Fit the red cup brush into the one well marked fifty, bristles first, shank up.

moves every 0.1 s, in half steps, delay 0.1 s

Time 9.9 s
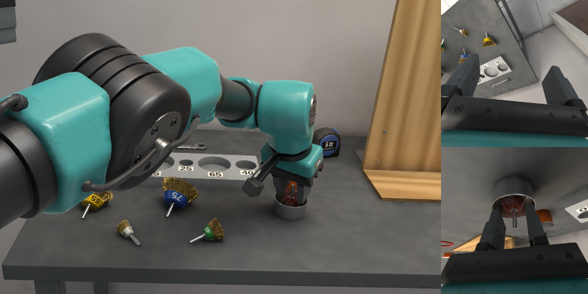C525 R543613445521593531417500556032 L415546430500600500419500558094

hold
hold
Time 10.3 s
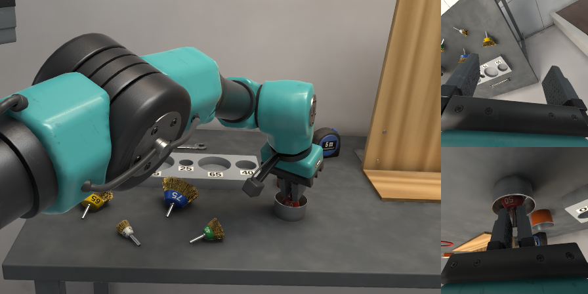C525 R543613445521593531417500556006 L415546430500600500419500558094

hold
hold
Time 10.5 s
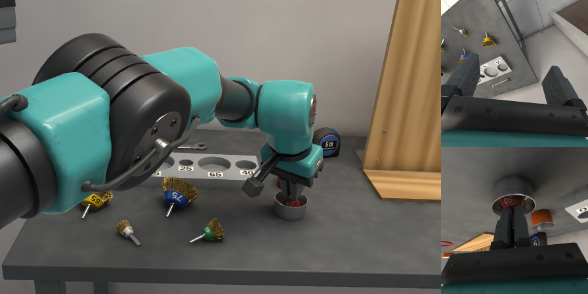C525 R543613445521593531417500556005 L415546430500600500419500558094

hold
R500480500 L484500504
R500458500 L467500506
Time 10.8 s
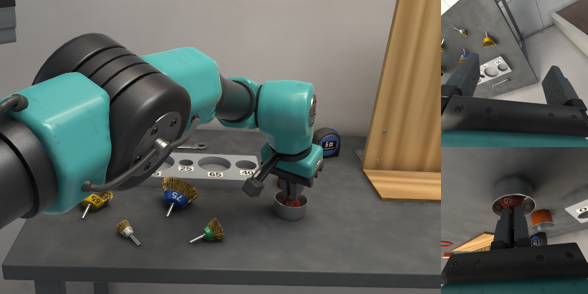C525 R543612445521593531417500556005 L413546430500600500419500558094

R497434503500498500500 L453500509
R490426504 L446500510
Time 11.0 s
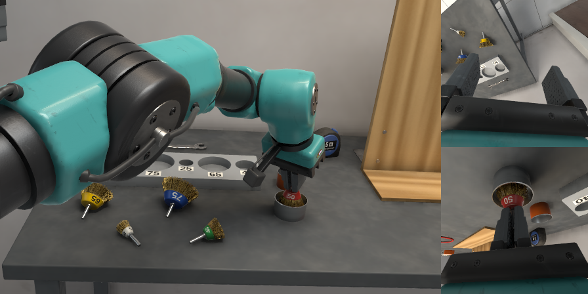C525 R542605445521593531417500555005 L408546431500600500419500558094

R464426512500494500500 L445498511
R436446522500490500500 L452500510
